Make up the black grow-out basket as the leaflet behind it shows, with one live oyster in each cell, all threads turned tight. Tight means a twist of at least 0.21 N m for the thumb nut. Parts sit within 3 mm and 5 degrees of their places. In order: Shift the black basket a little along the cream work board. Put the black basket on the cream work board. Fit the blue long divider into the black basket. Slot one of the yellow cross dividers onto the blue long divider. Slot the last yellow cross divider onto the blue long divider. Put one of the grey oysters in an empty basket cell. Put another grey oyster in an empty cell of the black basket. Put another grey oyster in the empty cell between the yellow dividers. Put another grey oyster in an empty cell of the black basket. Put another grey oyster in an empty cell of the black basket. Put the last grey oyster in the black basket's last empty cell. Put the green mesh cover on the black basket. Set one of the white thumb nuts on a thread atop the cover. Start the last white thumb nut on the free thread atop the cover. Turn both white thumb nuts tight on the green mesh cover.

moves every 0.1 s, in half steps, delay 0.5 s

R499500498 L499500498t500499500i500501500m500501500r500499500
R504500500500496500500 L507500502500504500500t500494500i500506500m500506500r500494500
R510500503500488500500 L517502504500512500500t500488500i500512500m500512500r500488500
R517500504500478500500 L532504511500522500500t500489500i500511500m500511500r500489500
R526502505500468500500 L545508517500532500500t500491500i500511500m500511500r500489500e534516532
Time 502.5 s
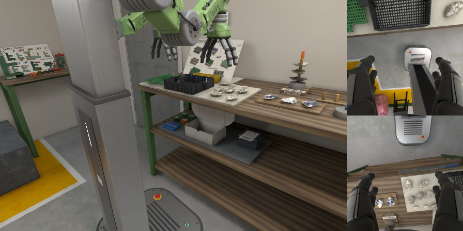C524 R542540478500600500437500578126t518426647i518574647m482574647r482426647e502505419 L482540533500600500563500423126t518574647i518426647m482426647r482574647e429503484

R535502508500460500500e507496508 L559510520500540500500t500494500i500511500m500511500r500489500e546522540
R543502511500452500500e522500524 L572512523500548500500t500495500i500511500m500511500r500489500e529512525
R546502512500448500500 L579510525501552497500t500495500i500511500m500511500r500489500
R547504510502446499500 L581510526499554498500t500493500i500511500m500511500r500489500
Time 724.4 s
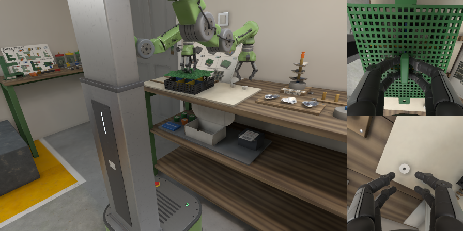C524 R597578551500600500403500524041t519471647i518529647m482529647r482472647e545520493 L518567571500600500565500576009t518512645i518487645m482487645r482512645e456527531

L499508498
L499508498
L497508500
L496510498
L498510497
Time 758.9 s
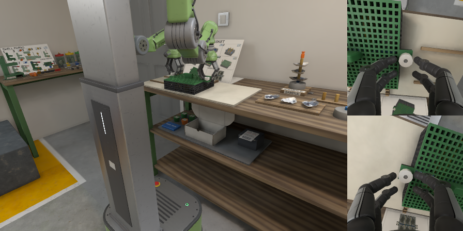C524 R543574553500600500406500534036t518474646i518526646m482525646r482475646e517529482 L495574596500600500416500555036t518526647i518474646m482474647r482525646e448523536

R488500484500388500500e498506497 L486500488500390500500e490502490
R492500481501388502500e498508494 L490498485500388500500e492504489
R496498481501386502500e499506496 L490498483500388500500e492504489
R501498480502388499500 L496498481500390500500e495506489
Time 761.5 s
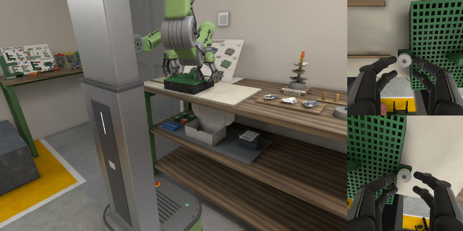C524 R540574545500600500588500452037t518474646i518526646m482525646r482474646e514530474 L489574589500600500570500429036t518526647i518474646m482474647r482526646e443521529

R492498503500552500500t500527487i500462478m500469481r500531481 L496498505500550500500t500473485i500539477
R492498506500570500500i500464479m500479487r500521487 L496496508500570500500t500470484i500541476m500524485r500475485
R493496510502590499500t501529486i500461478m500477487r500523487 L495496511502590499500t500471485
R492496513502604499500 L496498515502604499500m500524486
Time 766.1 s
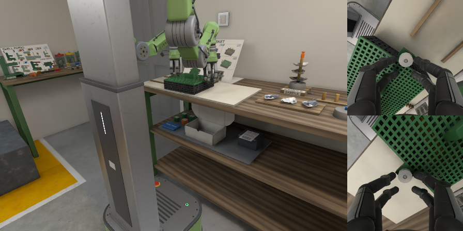C524 R546575549500600500479500598037t518473647i518526646m482523646r482476646e518533481 L497574592500600500503500600037t519526646i518474646m482476645r482523646e449530535

R482500498500386500500 L482500503500390500500
R482500496500386500500 L483498500500390500500
R483498490500386500500 L484498494500388500500
R482498488501386502500 L483498493501388502500
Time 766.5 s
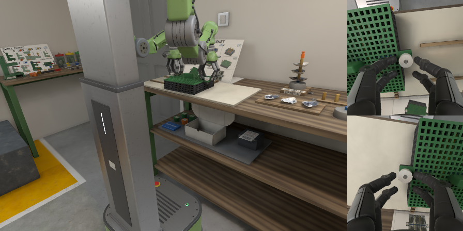C524 R544575552500600500413500549036t518474647i518526646m482525646r482475646e517530482 L495574596500600500429500570036t519526646i518474646m482475646r482525646e449527536

R488500486500386500500r500501500 L483498490501390502500
R491500484500386500500 L486498488500390500500
R494498482500386500500 L490500485500390500500
R496498481500386500500 L493500483500390500500e492502489
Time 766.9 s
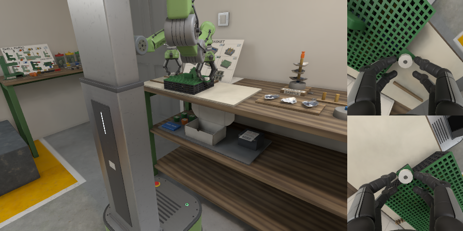C524 R540575553500600500405500469036t518474647i518526646m482526646r482472647e516528481 L492574597500600500400500497036t519526646i518474646m482475646r482525646e447523535

R501500480500386500500 L496498481500388500500
R503500480500388500500 L499498481500388500500e495508489
R507498483500388500500 L502498482501388502500
R511498485500390500500 L506498484501394502500e498506494
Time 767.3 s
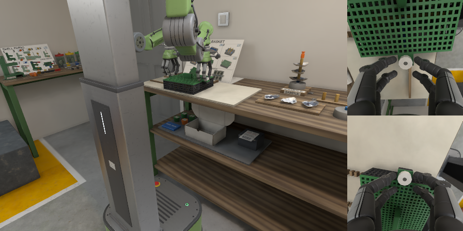C524 R538575551500600500451500413036t518474647i518526646m482526646r482474646e514526478 L489574596500600500427500432036t519526646i518474646m482475646r482525646e445519533

R509500489500412500500 L505498487500414500500
R507500493500438500500 L503498490500440500500e502508499
R504498495500468500500 L501500492500468500500i500501500e500510500
hold
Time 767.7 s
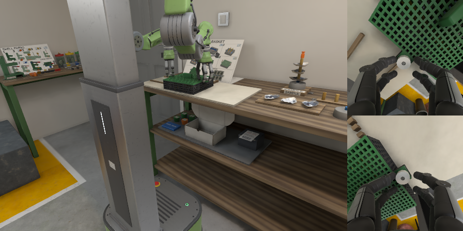C524 R537575546500600500541500409036t518474647i518526646m482526646r482474646e513523474 L488574592500600500510500401036t519526646i518474646m482475646r482525646e443519530

R500498497500498500500t500501500
L499498498
hold
Rt500501500i500498500m500498500r500502500 Lt500498500m500502500r500498500
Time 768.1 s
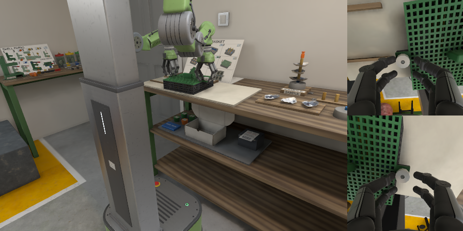C524 R539575544500600500588500453037t518473647i518526646m482526646r482474646e513521472 L489574590500600500567500426037t519526646i518473647m482475646r482525646e443520528

R496500498500502500500i500492500m500492500r500508500 L497498500t500493500i500501500m500508500r500492500
R494500499i500489500m500489500r500512500 L496498501t500489500i500500499m500511500r500489500
R494498499500504500500t500505499i500496499m500496499r500505499 L494498502500502500500t500498500i500506499m500504499r500496499
R493498500500506500500t500517495i500484493m500484493r500516493 L494498502500508500500t500489496i500522494m500517494r500483494
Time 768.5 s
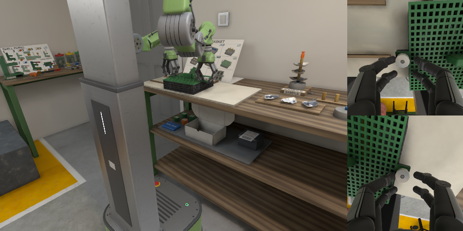C524 R540574544500600500591500458037t518473647i518526646m482526646r482474646e513521472 L489574589500600500571500429037t519526646i518473647m482475646r482525646e443520528

R493500500500516500500t500527489i500470484m500471484r500529484 L494498502500518500500t499479490i500536485m500529485r500471485
R494498502500532500500t500531485i500461477m500466479r500534479 L495498503500530500500t499471485i500542477m500536478r500464478
R492498503500552500500t500528486m500477486r500523486 L495498506500550500500i500540478m500526483r500474483
R492498506502572499500t500529486i500460477m500476486r500524486e499488506 L493498507500570500500t500470485i500540478m500526484r500474484e503506505
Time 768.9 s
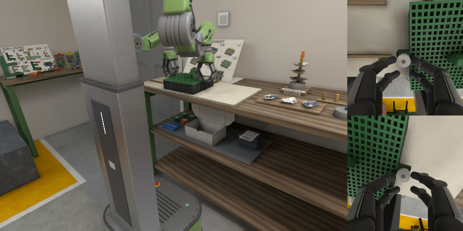C524 R539575544500600500590500457030t518474647i518520646m482520646r482480647e513521472 L489574590500600500570500429030t519519646i518474646m482481647r482519647e443520528

R491498509502594499500i500461477 L495498511502590499500t500470484e504518509
R492498513500608500500 L496498515502602499500
R496498515500614500500 L499498516500608500500
R500498517500616500500 L502498516500610500500
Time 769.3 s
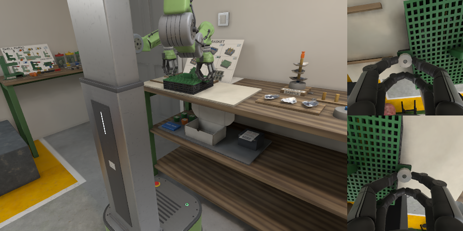C524 R538575545500600499581499441022t518480646i518518645m482505640r482495640e513522473 L488574591500600499557500418021t518518646i518481645m482495641r482505641e443521529

R505498514500616500500e504502517 L506498515500612500500e504504509
R508498511500616500500 L509498513500610500500
R513498511499616498500 L511498509500610500500
R514498510499616498500 L513498508502612499500
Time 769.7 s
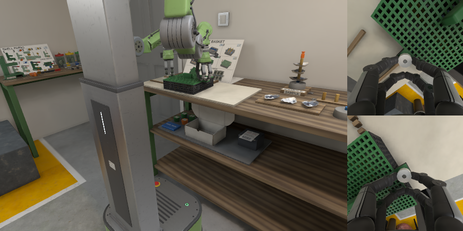C524 R536575548500600499524500403021t518480646i518517645m482505641r482495641e513523475 L487574593500600500493500400021t518518646i518481646m482495641r482505641e443524531

R516498506500616497500 L515498504502612499500
R518498502502616499500 L516498501501612502500
R520498498500616500500 L515498497501612502500t500471485i499541477m500526483r500474483
R521498495500616500500 L515498494500610500500
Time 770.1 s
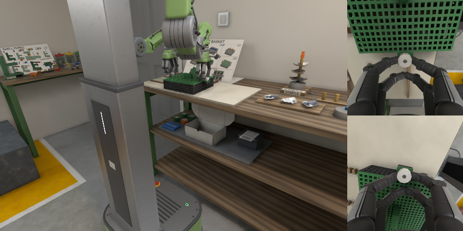C524 R536575551499600500443499418021t518480646i518517645m482505641r482495641e514525478 L489574597500600499423499436021t518518646i518481646m482495641r482505641e445525534

R519498492500616500500 L513498491500610500500
R516498488500616500500 L511498487502612499500
R514498485500616500500 L508498484502612499500i499542476
R512498482500616500500 L506498481500612500500
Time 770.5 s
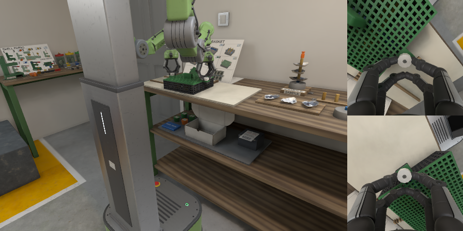C524 R540575553500600500401500488021t518480645i518518645m482505641r482495641e515528481 L492574598500600500401500513021t518517645i518480646m482495641r482505641e448528536

R506498481500614500500e503508493 L503498480500612500500e502504499
R503498480498614501500 L501498480500610500500
R501498480498616501500 L496498481500610500500t501472485i499541476
R496498481500610500500 L494498482500606500500i499541476
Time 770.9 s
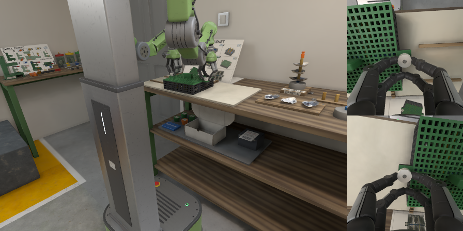C524 R543575553500600501419499558021t518480645i518518645m482505641r482495641e517531482 L495574596500600500433500575021t518517645i518480646m482495641r482505641e449531537

R494498485500590500500 L492498486500586500500i499541476e494502492
R495498489500562500500 L493498490500560500500i499541476e494496492
R497498495500532500500i499460476 L497498495500532500500i499541476
R498498497500512500500i499461476 Lt499472485i499541476
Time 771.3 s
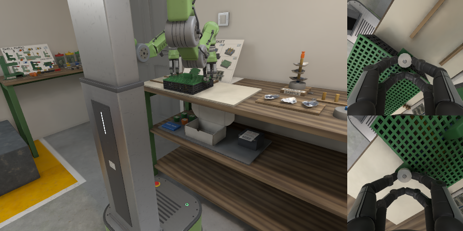C524 R545575549500600500501500600021t518480646i518518645m482505641r482495641e517534480 L496574592500600500519500598021t518517646i518480646m482495641r482505641e449533535

Ri499460476 Li499541476
Ri499460476
Rt501522490i499469484m500482489r500519489 Lt500478490i499533484m500520488r500480488
Rt500508497i500488496m500493497r500507497 L499498496t500492497i500512496m500507496r500493496
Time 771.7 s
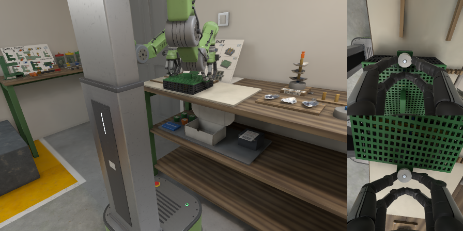C524 R544575546500600500555500583021t518480646i518518645m482505641r482495641e517537478 L495575590500600500568500573021t519517646i518480646m482495641r482505641e448534533

R499498498500498500500t500499500i500500501m500501500r500499500 Lt500501500i500500501m500499500r500501500
R499498498500496500500t500499500i500501500 L499500496502498499500t500501500i500499500
R499500498500494500500t500499500i500502500m500501500r500499500 L500500497502494499500t500501500i500498500m500499500r500501500
R500500500500486500500t500499500i500502500m500501500r500498500 L500500497500486500500t500501500i500498500m500499500r500501500
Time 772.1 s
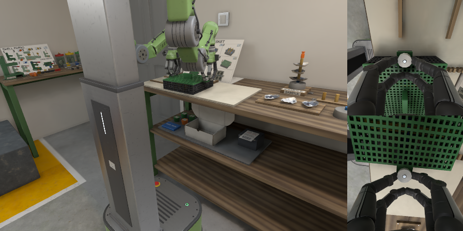C524 R544575546500600500557500582021t518480646i518518645m482505641r482495641e516537478 L495574590500600499569500572021t519517646i518480646m482495641r482505641e448534533

R501500502500474500500t500496500i500505500m500507501r500493501 L503498500500476500500t500505500i500494500m500492501r500508501
R501498504500454500500t500494500i500506500m500513503r500487503 L502498503500460500500t500507500m500486503r500514503
R503498508500436500500t500496500i500505500m500514504r500486504 L502498506500444500500i500497500m500485503r500514503
R503498510500420500500t500500501m500512503r500489503 L503498508500430500500t500501500m500489503r500511503
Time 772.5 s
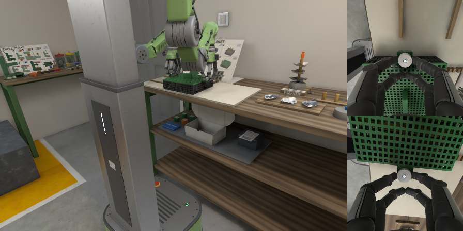C524 R544575546500600500556500583026t518477646i518520646m482507641r482493642e516537478 L495575590500600500569500573026t519520646i518479647m482493642r482507642e447534533

R501498512500408500500m500507502r500493502 L503498510500420500500i500501500m500494502r500507502
R496500512500402500500m500504501 L501498512500414500500m500496501
R495500513500400500500i500500501 L498498511500412500500
R491498511500400500500m500502501 L495498511500412500500
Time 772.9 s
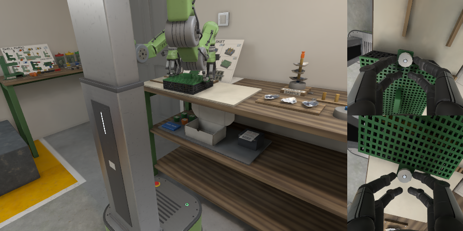C524 R544575547500600500533500594036t518473646i518525646m482515643r482484644e517536479 L495575591500600500550500586037t519526646i518473647m482484644r482516644e448533533

R490498510500406500500r500499500 L495498511500416500500e503492508
R492500506502424499500 L496498508501432502500
R492500503500446500500 L496498505501454502500
R494500499500472500500 L497500500500476500500
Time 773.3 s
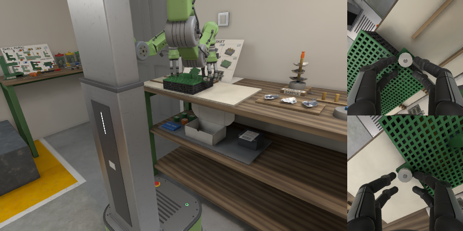C524 R545575550500600500466500594036t518474647i518526646m482525646r482475646e517533481 L496574593500600500493500600036t519526646i518474647m482475646r482525646e448530535

R499500498
hold
R500500497500500500500m500501500
Ri500501500
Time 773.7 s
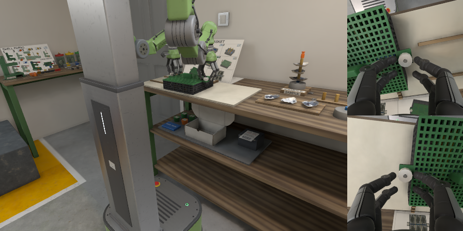C524 R543575552500600500421500561036t518474647i518526647m482525647r482475646e517530482 L495574596500600500445500584036t519526646i518474647m482474646r482525646e449528536

hold
Rt500504499i500497500m500498500r500502500 Lt499498500i500503500m500502500r500497500
Rt500510499i500491500m500492500r500508500 Lt499492500i500508500m500508500r500492500
R499502498t500507500i500494500m500494500r500506500 Lt500489500i500511500m500511500r500489500
Rt500508498i500488497m500488497r500512497 L500498500t500497499i500506498m500506498r500494498
R499502498500502500500t500518492i500474489m500475489r500525489 Lt500489495i500518492m500517493r500483493
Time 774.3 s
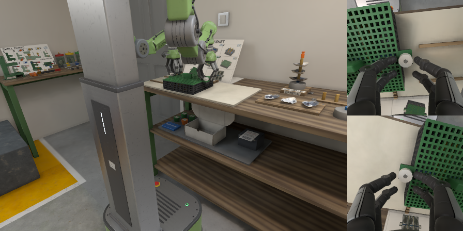C524 R543575553500600500413500550036t518474647i518526647m482526646r482474646e517530482 L495575596500600500437500577036t519526646i518474647m482474646r482525646e449527536

R499502498500504500500t501528485i500461478m500464479r500535479 L502500499500502500500t500478489i500533482m500528484r500471484
R500500497500506500500t501528485i500461477r500528482 L500498497500506500500t500472486i500539477m500532481r500468480
R500500497502514499500t500530485i500459477m500476486r500524486 L500496497500514500500i500538478m500523486r500477485
R502500496502526499500 L502496496502524499500t500471485i500540477m500524486r500476485
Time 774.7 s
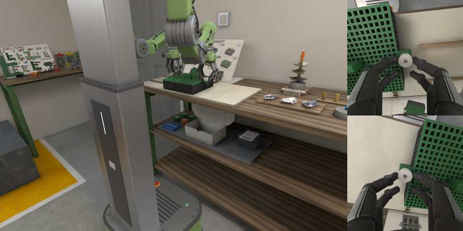C524 R542575553500600500413500550026t518480647i518521647m482520646r482480646e517530482 L495574596500600500437500577025t518520647i518479647m482482646r482517647e449527536

R504500492500546500500 L503496493502542499500
R506500491500564500500m500476485r500524485 L503496490500558500500t500471486
R507500490500580500500 L504496488500572500500
R505500487500590500500 L502496486500580500500
